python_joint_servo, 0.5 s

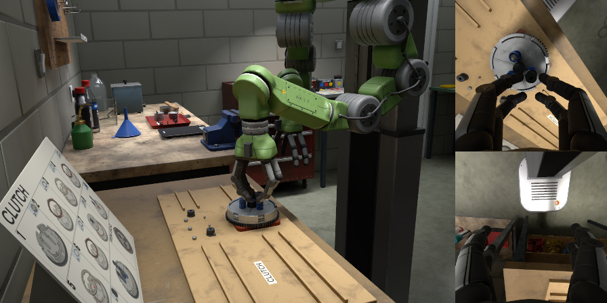R joints -48 -54 24 145 116 153 74, 149 -121 56, 0 0 -100, 0 100 0, 126, tips 18 -74 147, 18 74 147, -18 74 147, -18 -74 147. L joints 3 -31 82 62 62 -150 9, 441 217 91, 0 0 -100, -65 76 0, 24, tips 19 20 146, 18 -20 147, -18 -15 145, -18 15 145. Torso joints 730. Base. Camera 819 993 430, -36 -90 -26, -92 38 -4
right.servo_j([-0.843, -0.938, 0.410, 2.530, 2.017, 2.672, 1.290])
right.gripper.move(0.126)
right.move_thumb(0.018, -0.074, 0.147)
right.move_index(0.018, 0.074, 0.147)
right.move_middle(-0.018, 0.074, 0.147)
right.move_ring(-0.018, -0.074, 0.147)
left.servo_j([0.053, -0.541, 1.434, 1.089, 1.078, -2.619, 0.166])
left.gripper.move(0.024)
left.move_thumb(0.019, 0.020, 0.146)
left.move_index(0.018, -0.020, 0.147)
left.move_middle(-0.018, -0.015, 0.145)
left.move_ring(-0.018, 0.015, 0.145)
torso.move(0.730)
base.move(0.000, 0.000, 0.000)

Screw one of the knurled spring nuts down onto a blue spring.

right.servo_j([-0.842, -0.942, 0.418, 2.528, 2.012, 2.678, 1.284])
left.servo_j([0.072, -0.650, 1.548, 1.045, 1.015, -2.539, 0.882])
left.gripper.move(0.027)
left.move_thumb(0.019, 0.021, 0.147)
left.move_index(0.018, -0.021, 0.146)
left.move_middle(-0.018, -0.021, 0.146)
left.move_ring(-0.018, 0.020, 0.146)
torso.move(0.729)
